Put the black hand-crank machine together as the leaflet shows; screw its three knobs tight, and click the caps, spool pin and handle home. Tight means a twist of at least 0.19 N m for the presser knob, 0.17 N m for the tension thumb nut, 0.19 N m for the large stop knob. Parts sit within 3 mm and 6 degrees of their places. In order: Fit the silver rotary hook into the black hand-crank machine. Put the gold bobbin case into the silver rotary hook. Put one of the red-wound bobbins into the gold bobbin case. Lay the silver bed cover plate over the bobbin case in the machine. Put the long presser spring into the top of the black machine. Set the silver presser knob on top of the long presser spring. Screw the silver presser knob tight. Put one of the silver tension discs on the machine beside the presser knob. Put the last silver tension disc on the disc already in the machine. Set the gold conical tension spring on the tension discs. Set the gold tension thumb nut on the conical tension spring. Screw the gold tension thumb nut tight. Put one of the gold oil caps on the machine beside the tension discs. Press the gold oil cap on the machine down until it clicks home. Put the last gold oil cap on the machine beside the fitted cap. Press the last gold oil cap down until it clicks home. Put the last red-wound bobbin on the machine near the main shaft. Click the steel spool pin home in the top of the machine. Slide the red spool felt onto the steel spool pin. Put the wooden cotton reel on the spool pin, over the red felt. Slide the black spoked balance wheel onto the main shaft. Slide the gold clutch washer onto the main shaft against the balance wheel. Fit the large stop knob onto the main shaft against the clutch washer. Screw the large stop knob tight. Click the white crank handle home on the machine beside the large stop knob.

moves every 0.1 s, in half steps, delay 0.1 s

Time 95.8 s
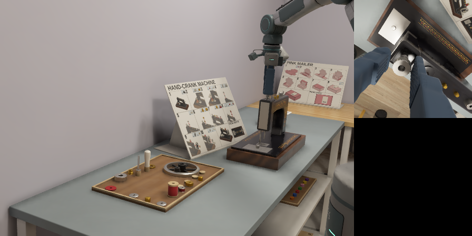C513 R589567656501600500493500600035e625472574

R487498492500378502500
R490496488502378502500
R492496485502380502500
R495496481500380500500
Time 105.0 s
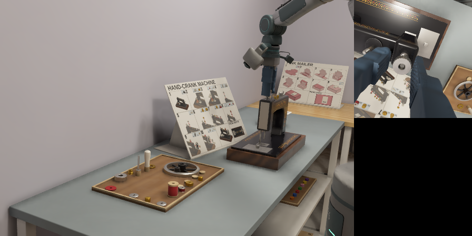C513 R588567649500600501471501404035e626468568

R516498499500378500500
R518498503500378500500
R517498505500380500500
R515498509500380500500
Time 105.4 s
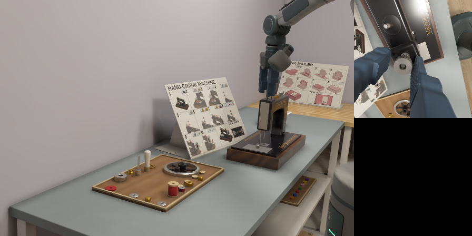C513 R592567649500600501556501417035e628468568

R510496512500378500500
R506496511500384500500
R501498508500406498500
R497498506502434498478
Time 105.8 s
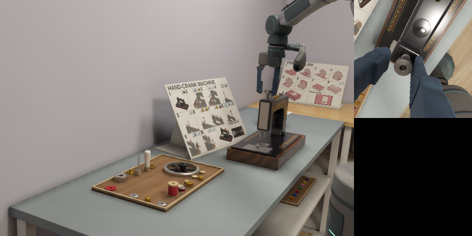C513 R593567652500600500599500487035e628469570

R497496504502466500500
R498496500
hold
hold
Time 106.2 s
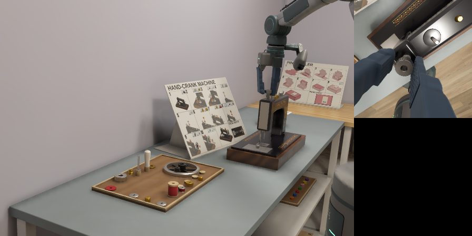C513 R593568653500600500600500510024e627470570

hold
R500496498500506502500
R499496496500526502500
R499496492500552500500
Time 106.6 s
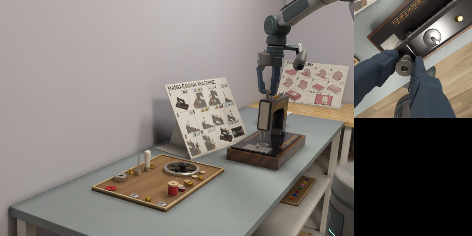C513 R593568652500600500600500506024e627470570

R498496489500584500500
R496496487500606500500
R494496489500616500500
R492496488500618500500
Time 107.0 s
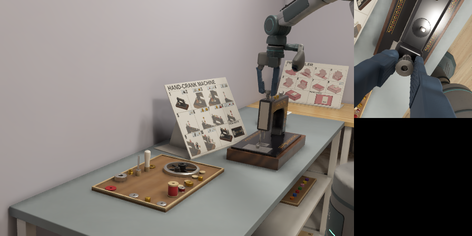C513 R592568651500600500585500447023e627469569

R489496490500620500500
R487496494500620500500
R487496496500618500500
R486496498500618500500
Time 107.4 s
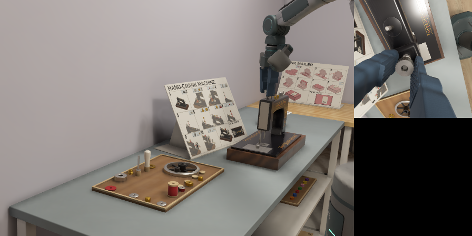C513 R590568649500600500515500401023e626469569

R488496500500618500500
R487496504500618500500
R489496506502618500500
R491496507502618500500
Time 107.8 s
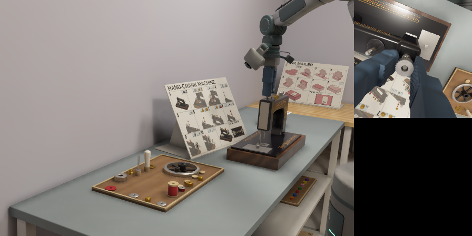C513 R588568650501600499436500423024e625470570

R492496509502618500500
R496496510502618500500
R498496510502618500500
R500496510502618498500
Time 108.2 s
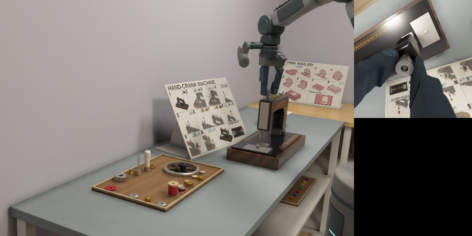C513 R587568652500600499400500497024e625471572

R504496511502620498500
R507496509502620498500
R507496507500618498500
R509496506500618500500
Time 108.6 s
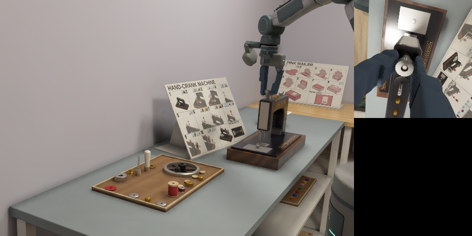C513 R588568654500600500432500573024e625472573

R510496502500618500500
R512496500500620498500
R511496498500620498500
R511496496500614498500
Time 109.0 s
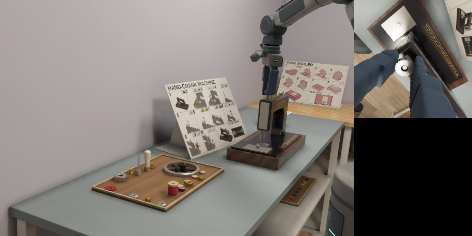C513 R590568655500600500509500600024e626472573

R500498498500470500500
hold
hold
hold
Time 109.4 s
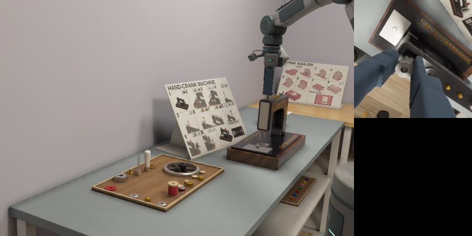C513 R589568655500600500507500600023e625472573

hold
R507498497500514502500
R509498497500528502500
R509498497500536500500
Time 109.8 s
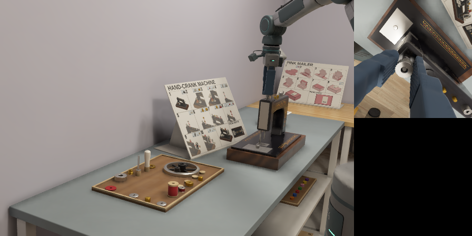C513 R590568655500600500513500599023e626471573

R509496497500536500500
R509496497500538500500
R509496497500538498500
R509496495500538498500
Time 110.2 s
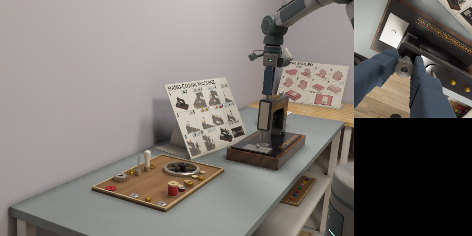C513 R590568655499600500538500593023e626471573

R507498497500538500500
R505498497500530500500
R505498497500520500500
R502498498500516500500
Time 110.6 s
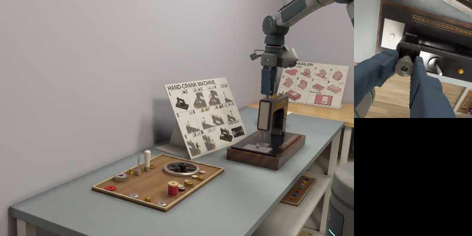C513 R591568655500600500556500583024e626471573

R502496498500516500500
R502496498500514500500
R505496497500514500500
R505496497500524500500
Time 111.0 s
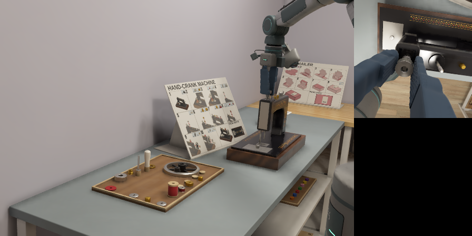C513 R591568655500600499564501577024e627471573

R505496497500530500500
R505496497500522500500
hold
hold
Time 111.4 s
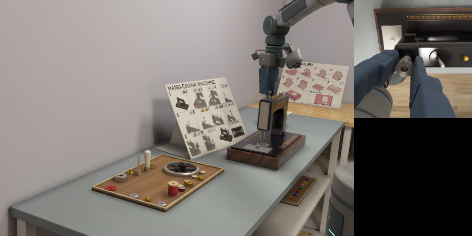C513 R592568654499600499575501566023e627471572

R502496498502500500511
hold
hold
hold
